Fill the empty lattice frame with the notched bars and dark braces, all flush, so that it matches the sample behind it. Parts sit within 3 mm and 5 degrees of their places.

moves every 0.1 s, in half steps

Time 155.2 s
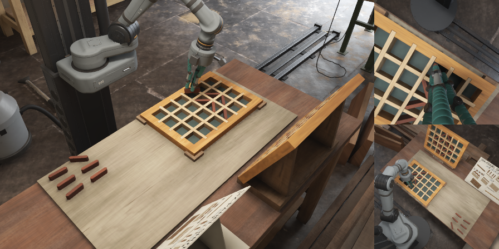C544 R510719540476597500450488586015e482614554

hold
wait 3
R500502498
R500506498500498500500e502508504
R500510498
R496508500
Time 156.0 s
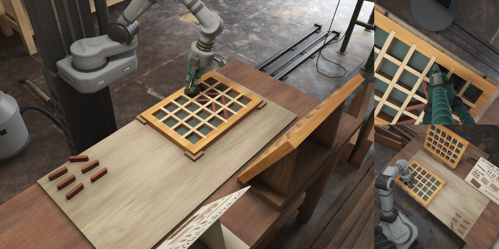C544 R510720539475597500450487586015e482615554

R494508499
R498508498
R500508500500500502500
R502510500499500506500
R504510500499500508500
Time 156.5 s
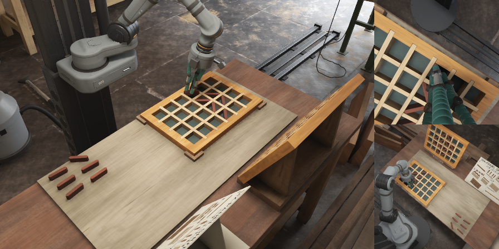C544 R509722539474597500450487586015e484617554

R504510500499500508500
R502510500501500506500
R500510500500500504500
R502510500500500502500
R502510500
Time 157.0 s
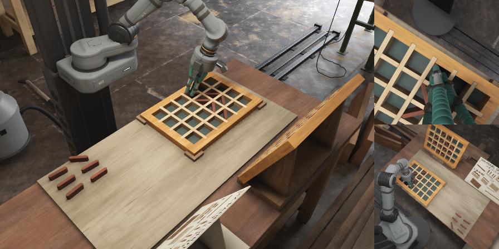C544 R510725539468595499451485586015e489620553

R500508500
hold
hold
R500500500500500500514
R500500500500500502506
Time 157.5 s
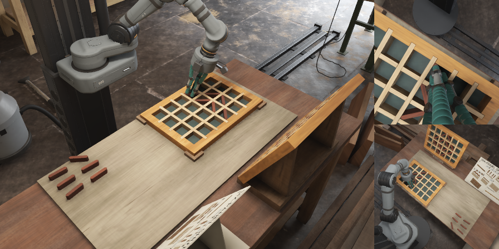C544 R510726539468595499451484586015e489620553

hold
hold
hold
hold
R500490500
R498480498
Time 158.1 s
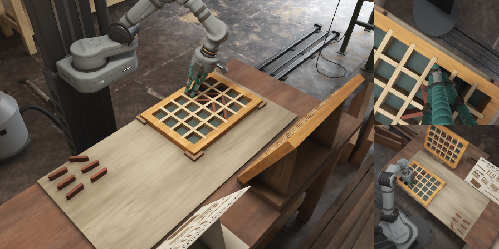C544 R510726539468595499451484586021e489620553

R489474485500498498500
R475476468500494500500
R459482444500490500500
R445488425500488500500
R438494417500486500500
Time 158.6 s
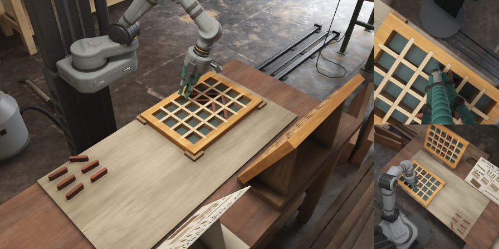C544 R502720528469595497445485582021e482615548

R434498414500484502500
R434500414500482502500
R436500411500480502500
R436500413500480500500
R434500414498480500500
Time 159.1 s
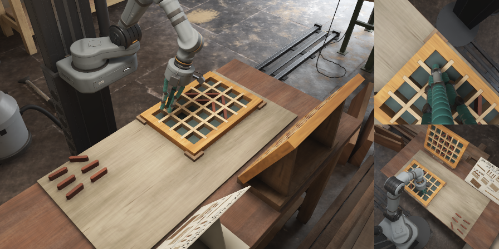C544 R486720507469595493434484573021e473611537

R434498414498478500500
R434498412498478502500
R436500413498478502500
R436500413498478500500
R436500413500478500500
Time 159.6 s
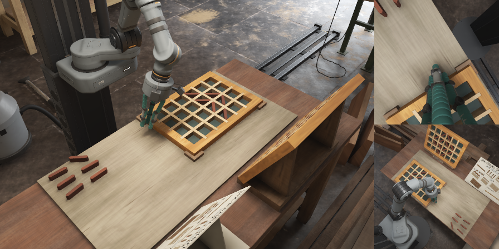C544 R467720481472595486419484556021e464609525

R436500413500480500500
R436500411498480500500
R436498413498480500500
R436498413498480500500e468508455
R436500413498482500500
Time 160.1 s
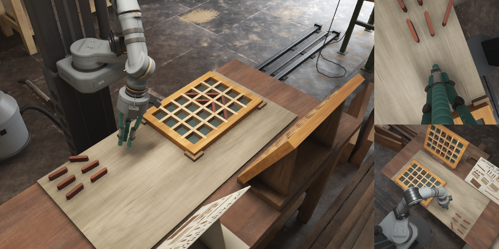C544 R451720459475595482410484542021e455610511

R436500415498482500500
R438500415498484500500
R440502419498486500500
R450506434498490500500
R464510453498494500500
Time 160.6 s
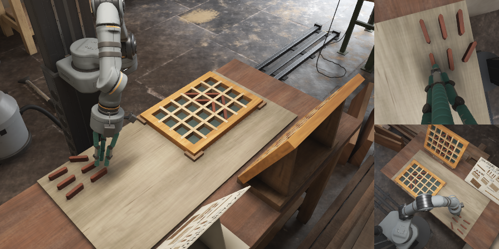C544 R433721436478595478405484527021e446613496

R477514470498496500500
R488512483
R495508492
R500504498
hold
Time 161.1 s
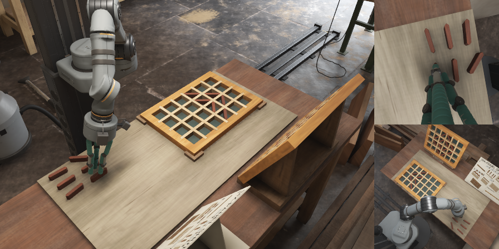C544 R430724431478595477405484526021e444615491

hold
hold
hold
R500504500
R500508500
R500510500
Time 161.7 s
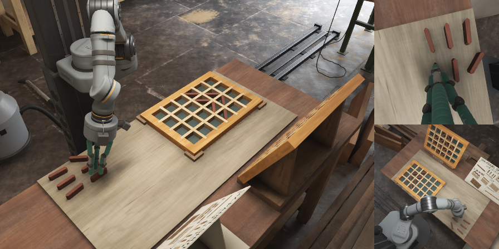C544 R430724431478595477405484526021e444615491

R500512500
R500514500
R500516500
R500510500
R500504500
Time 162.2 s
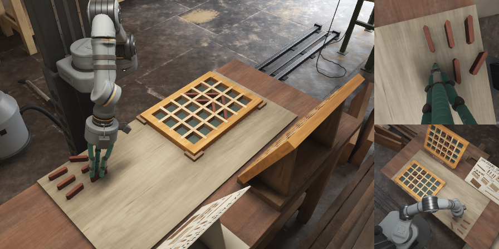C544 R430728431478595477405484526021e444617490

hold
R500500500500500500488
hold
hold
hold
hold
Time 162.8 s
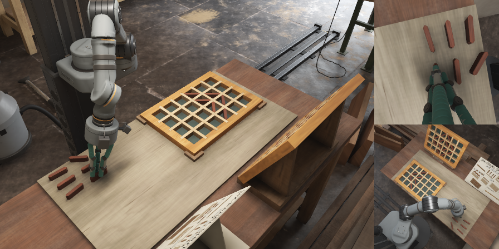C544 R430728431478595477405484526015e444617490

hold
hold
R500502500500500500504
hold
R500500500
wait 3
R500490500
R500478500
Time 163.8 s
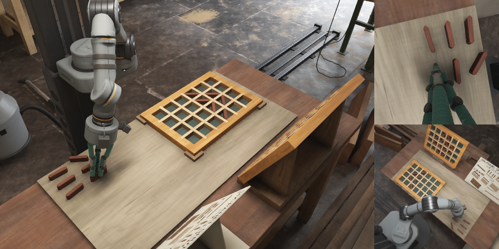C544 R430726431478595477405484526015e444616490

R500464500
R502454502502502500500
R517456510502504500500
R534468521500506500500
R559480535500510500500
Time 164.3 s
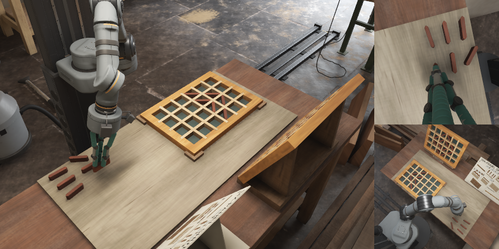C544 R435717434478595478406485529015e445612496

R579488547502514498500
R587496554502518498500
R589500556502518498500
R592500558502520498500
R592500558502522498500
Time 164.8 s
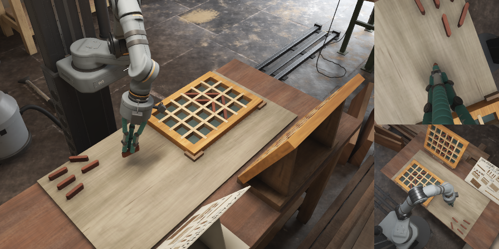C544 R459715449476595483412486545015e457611506

R592502558502522498500
R591502556502522498500
R591500556502522498500
R589500556502522496500
R589502556502524496500
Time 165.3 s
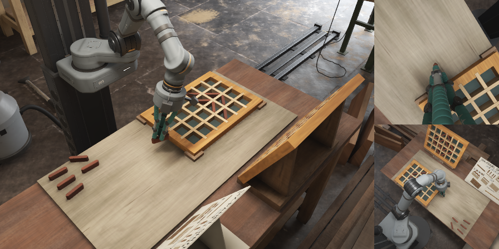C544 R483715465475596489423487563015e470614512

R589502556502524496500
R591502556502522498500
R593500556500522498500
R591500556500522496500
R589500556502520496500
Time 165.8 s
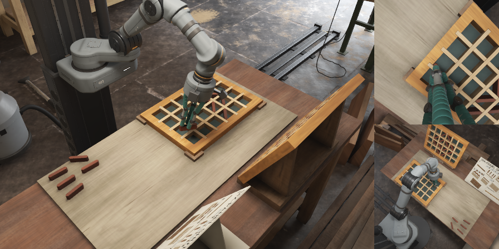C544 R508715480475597495438488578015e483620517

R591502556502518496500
R589504556502518498500
R579506549502514498500
R568508540500510498500
R551510529500508496500
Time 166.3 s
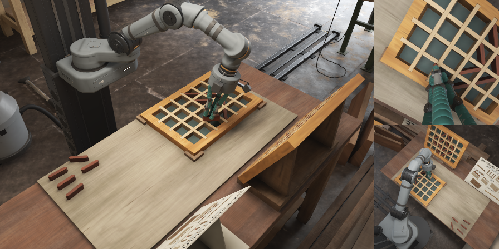C544 R528716493475597498448488585015e496630521

R534514519
R517512509502502498500
R506510503
hold
hold
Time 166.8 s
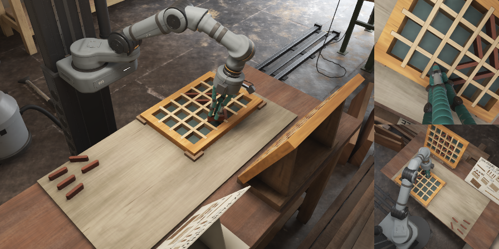C544 R533719496476597499450488586015e499633521

hold
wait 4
R500502498
R500506498500498500500
R502506500
R500506502
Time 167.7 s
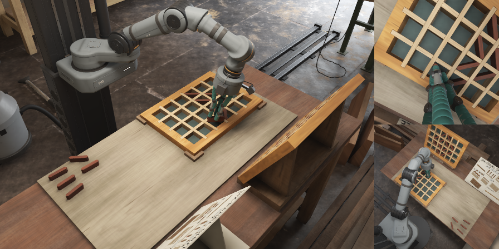C544 R533720496476597499449488585015e499633521

R498506502
R494506501
R494506499
R498506500
R502508500498500502500
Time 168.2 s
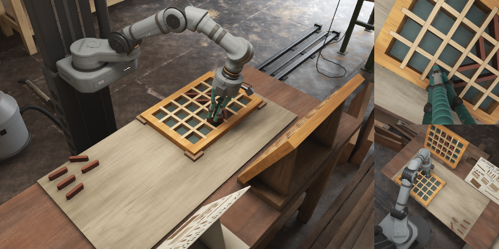C544 R532722496476597499449488585015e499633521

R504510500499500506500
R504510500501500508500
R502510500501500508500
R502510500501500506500
R502510500499500506500
